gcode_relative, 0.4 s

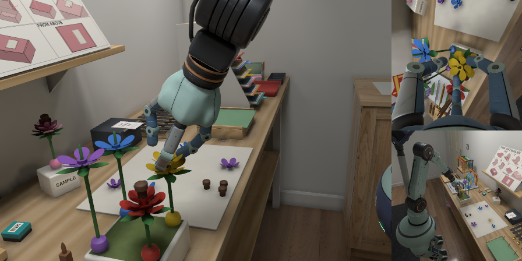R 428 202 1003, 51 -12 -85, -81 26 -52, 42, tips 0 -29 146, 26 14 146, -25 14 147. Base. Camera 191 677 1236, 34 -87 -36, -94 -33 -7

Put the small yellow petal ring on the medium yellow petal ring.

G91 G1 X0.4 Y-0.7 Z12.6 A0.0 B0.0 C0.0 S49.3
M100 (thumb) 0.0 -3.7 0.0
M100 (index) 2.5 1.6 0.1
M100 (middle) -2.5 1.5 0.1
